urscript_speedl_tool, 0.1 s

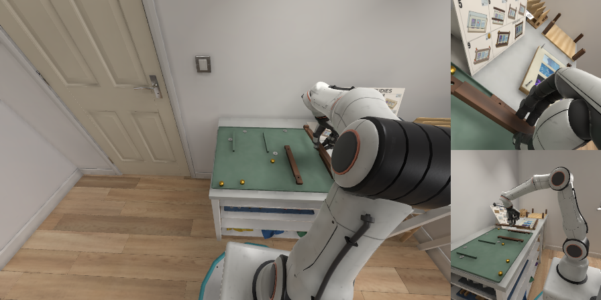R 465 503 532, 0 100 -1, 100 0 3, 19, tips 21 48 176, 34 89 178, 8 89 177, -14 60 80, -31 59 72. Base. Camera 609, 0 71 71, 100 0 0

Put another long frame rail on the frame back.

speedl(in_tool([0.000, -0.004, -0.001, -0.02, 0.00, 0.00]), a=5)
rq_move(246)
set_thumb([0.000, 0.000, 0.000])
set_index([0.000, 0.000, 0.000])
set_middle([0.000, 0.000, 0.000])
set_ring([0.000, 0.000, 0.000])
set_little([0.000, 0.000, 0.000])
set_base([0.028, -0.129, 0.00])
